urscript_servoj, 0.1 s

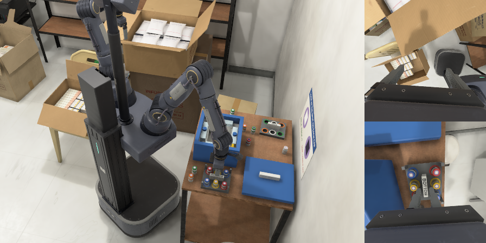R joints 57 14 -33 114 12 34 -39, 87 -555 85, 0 0 -100, -84 -54 0, 21. L joints 28 -2 -4 98 -18 74 -29, 311 455 292, 0 0 -100, 0 -100 0, 110. Torso joints 512. Base. Camera -754 -1111 1436, 51 48 -72, 71 -71 2
servoj([0.9939, 0.2482, -0.5681, 1.9905, 0.2082, 0.5958, -0.6740]) # right
rq_move(205) # right
servoj([0.4960, -0.0424, -0.0667, 1.7161, -0.3095, 1.2893, -0.5028]) # left
rq_move(0) # left
set_torso([0.512])
set_base([0.000, 0.000, 0.0000])

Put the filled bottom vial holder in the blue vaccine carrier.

servoj([1.0015, 0.2569, -0.5629, 1.9907, 0.2174, 0.5882, -0.6838]) # right
set_base([0.000, 0.000, -0.0001])
